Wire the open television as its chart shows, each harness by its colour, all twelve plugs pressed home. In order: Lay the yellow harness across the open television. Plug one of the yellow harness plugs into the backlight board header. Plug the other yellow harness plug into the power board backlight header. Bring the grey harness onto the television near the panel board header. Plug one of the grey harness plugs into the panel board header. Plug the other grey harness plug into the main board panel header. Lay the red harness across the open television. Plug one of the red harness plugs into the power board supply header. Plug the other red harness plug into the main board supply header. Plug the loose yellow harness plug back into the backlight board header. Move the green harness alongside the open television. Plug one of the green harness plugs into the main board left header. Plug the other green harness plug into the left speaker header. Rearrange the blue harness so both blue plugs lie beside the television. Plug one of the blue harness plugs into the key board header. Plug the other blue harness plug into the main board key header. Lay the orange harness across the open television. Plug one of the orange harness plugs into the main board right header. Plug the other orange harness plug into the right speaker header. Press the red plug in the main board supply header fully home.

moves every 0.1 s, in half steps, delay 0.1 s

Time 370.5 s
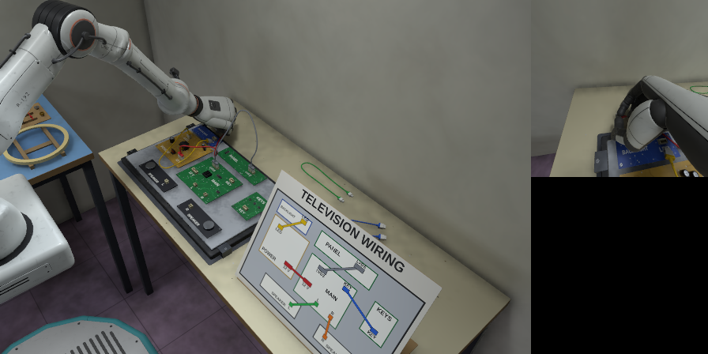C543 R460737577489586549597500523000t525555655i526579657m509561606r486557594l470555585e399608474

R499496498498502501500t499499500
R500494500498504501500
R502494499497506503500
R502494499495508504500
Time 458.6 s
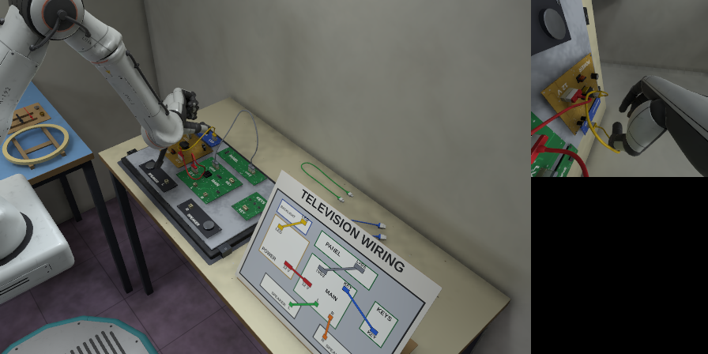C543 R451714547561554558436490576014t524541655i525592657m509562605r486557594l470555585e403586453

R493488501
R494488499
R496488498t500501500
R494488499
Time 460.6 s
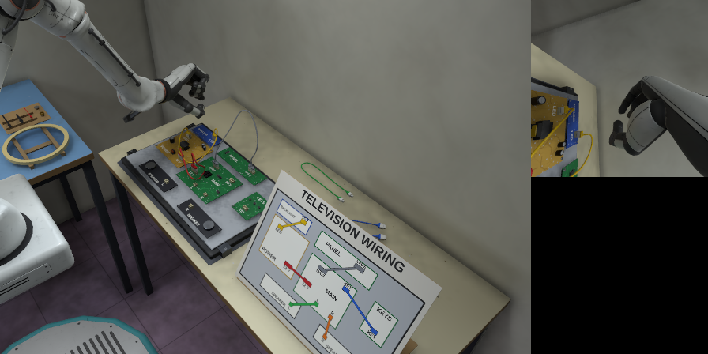C543 R455702555563574522503469595007t524545654i525586656m509561604r486557593l470556584e386578455

R509476514513548525500t500503499i500497499m500500499r500500498l500500499
R506478513515546524500t500500501i500502501m500500502r500500501l500500502
R506478513515544524500t500500501l500500501
R505480512515542524500
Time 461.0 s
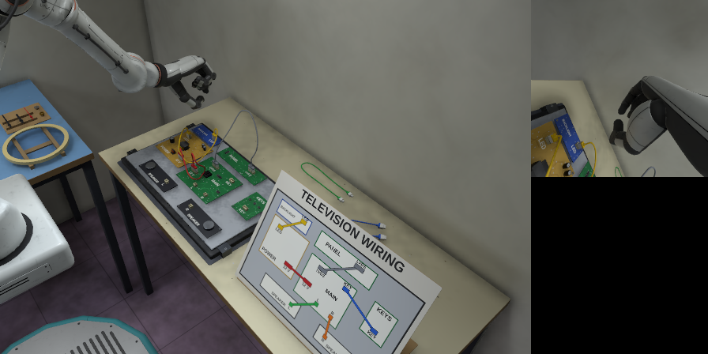C543 R456698558552585511542463583005t525547654i526586657m509561605r486557593l470556584e381578457

R505480512515540521500
R503482510515540521500
R502482512515542524500
R502482512515542524500
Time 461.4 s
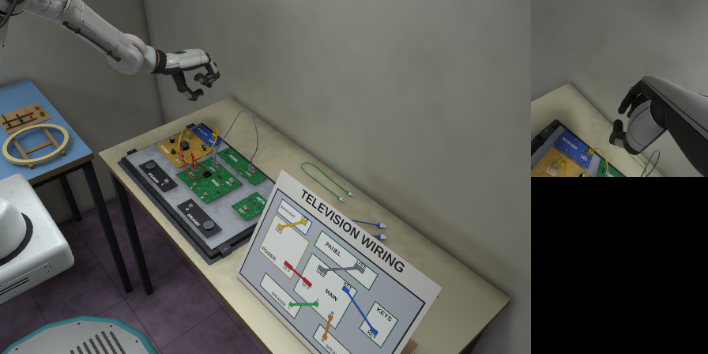C543 R456695561538592508571465561006t525547655i526587657m509561606r486557593l470555585e380579459

R502480512514542523500
R500480513512542524500
R497482513512542527500
R496484514512542527500
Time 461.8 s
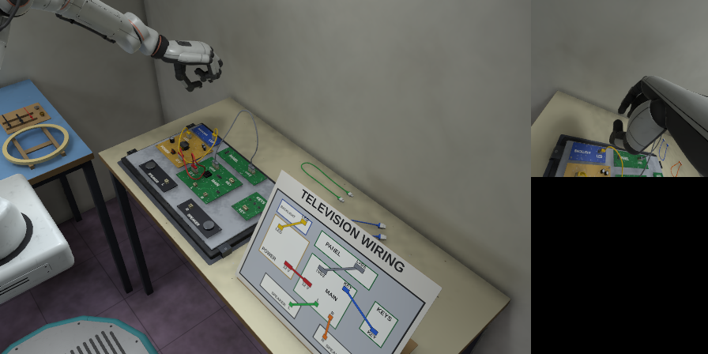C543 R455692565522597509592477531006t525547655i526587657m509561606r486557593l470555585e379582463

R496482514512540527500
R493486511508532522500
R494488505506522516500
R494494502502512509500
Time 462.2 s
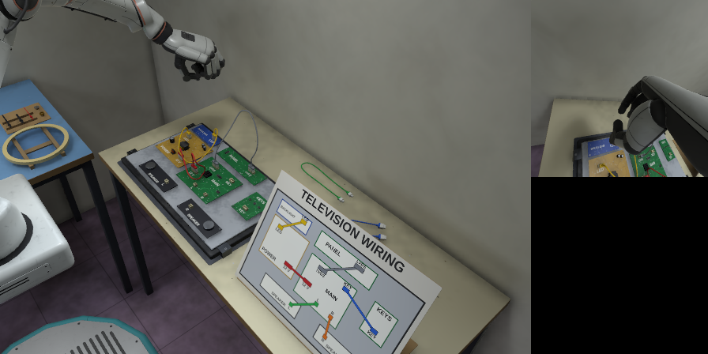C543 R453689568508599513599492506006t525547655i526587657m509561606r486557593l470555585e380585466

hold
hold
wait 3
R502496496
hold
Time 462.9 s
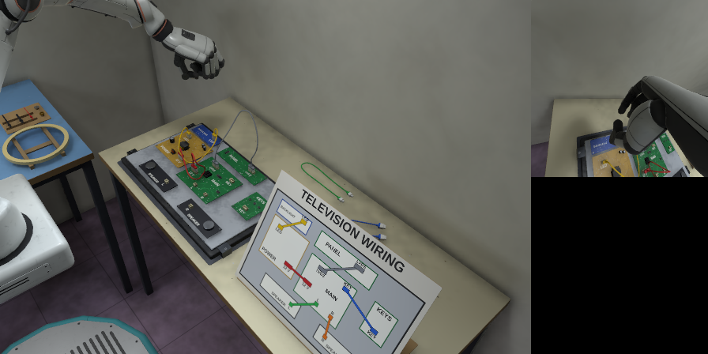C543 R453689568507599512600493504006t525547655i526587657m509561606r486557593l470555585e380585466

R502498496
hold
R500498497
hold
B501495500
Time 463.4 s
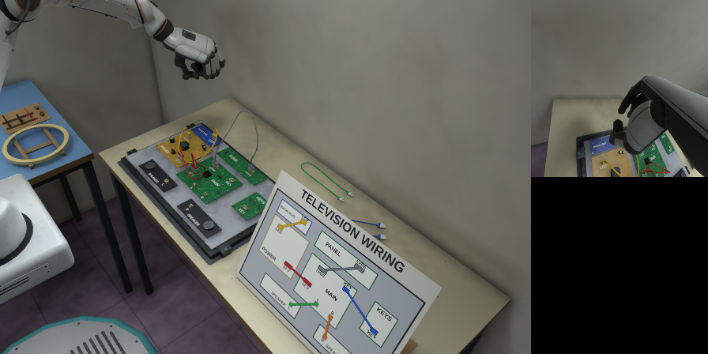C543 R453689568507599512600493504006t525547655i526587657m509561606r486557593l470555585e381585466

B504486500
B507475500
B510465500
B512457500
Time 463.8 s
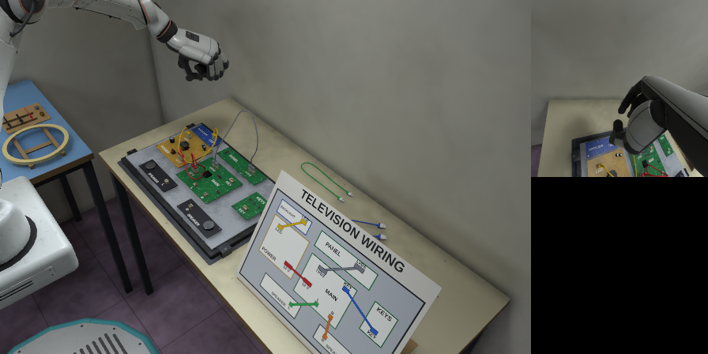C543 R460689563507599512600492504006t525547655i526587657m509561606r486557593l470555585e389585460

B514450500
B516445499
B517442499
B518438500
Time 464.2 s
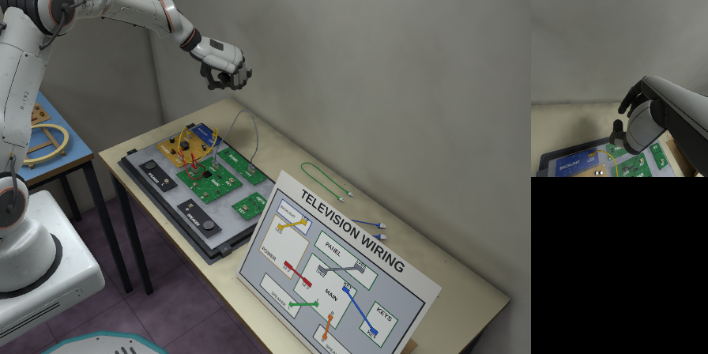C543 R477689551507599512600493504006t525547655i526587657m509561606r486557593l470555585e404585449

B518437500
B518437500
B517440500
B516443500
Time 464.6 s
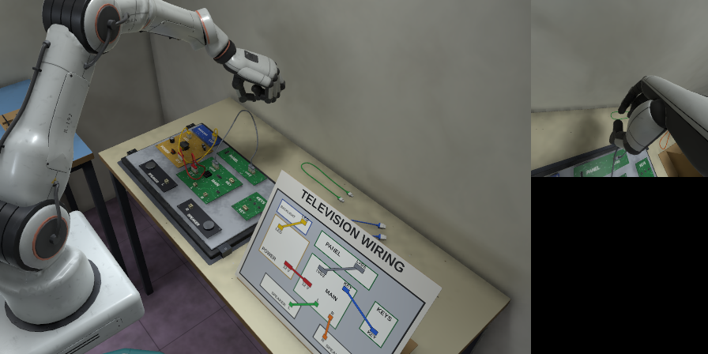C543 R503689532507599512600493504006t525547655i526587657m509561606r486557593l470555585e433585429

B515448499
B513456499
B510463500
B508472500
